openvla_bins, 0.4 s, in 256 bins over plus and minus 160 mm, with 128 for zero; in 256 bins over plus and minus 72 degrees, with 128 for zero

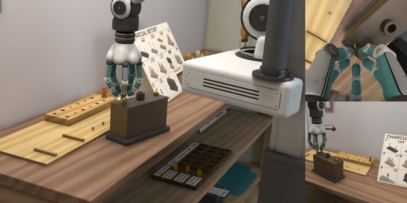R -89 -32 1529, -5 96 29, 69 25 -68, 24, tips 0 -20 147, 20 -6 147, 12 16 146, -11 16 147, -20 -6 147. Base. Camera 580, 6 -96 -29

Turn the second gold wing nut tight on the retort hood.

127 135 130 128 128 128 39 128 128 128 128 128 128 128 128 128 128 128 128 128 128 128 128 128 128
